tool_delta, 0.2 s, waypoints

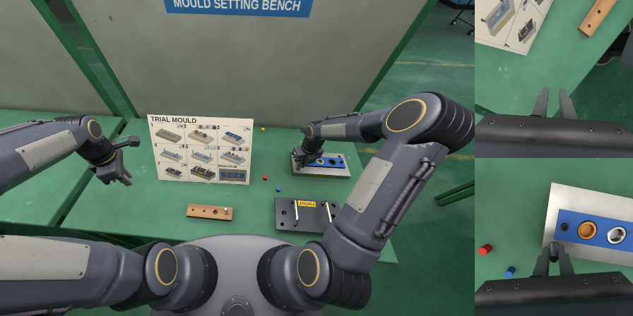R 285 667 434, -1 100 0, 98 1 19, 15. L -360 509 278, 0 100 0, 38 0 -92, 18. Base. Head 0 54. Camera 730, 0 81 58, 100 0 0

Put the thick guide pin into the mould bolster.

R500500504500500500486 L500500500 B500500500 E499499
